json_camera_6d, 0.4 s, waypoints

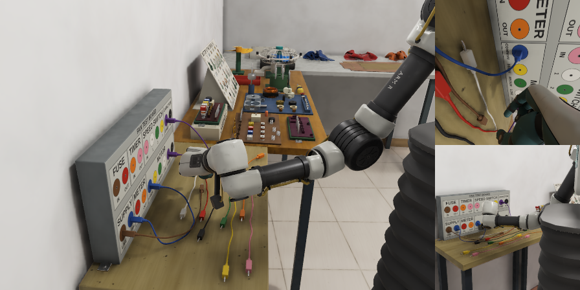R -50 83 972, 14 27 95, -98 -8 17, 12, tips 15 28 124, 15 66 126, 6 43 74, -10 41 66, -22 39 60. Base. Camera 532, 0 -91 -42
{"arm": {"position": [-0.050, 0.083, 0.972], "rotation": [-0.125, 0.959, -0.256, -0.982, -0.082, 0.172], "gripper": 0.012, "thumb": [0.015, 0.028, 0.124], "index": [0.015, 0.066, 0.126], "middle": [0.006, 0.043, 0.074], "ring": [-0.010, 0.041, 0.066], "little": [-0.022, 0.039, 0.060]}, "base": [0.000, 0.000, 0.000]}

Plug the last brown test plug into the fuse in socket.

{"arm": {"position": [-0.041, 0.105, 0.983], "rotation": [-0.004, 0.964, -0.267, -1.000, -0.003, 0.004], "gripper": 0.012, "thumb": [0.014, 0.028, 0.124], "index": [0.015, 0.067, 0.126], "middle": [0.006, 0.043, 0.074], "ring": [-0.010, 0.041, 0.066], "little": [-0.021, 0.039, 0.060]}, "base": [0.000, 0.000, 0.000]}
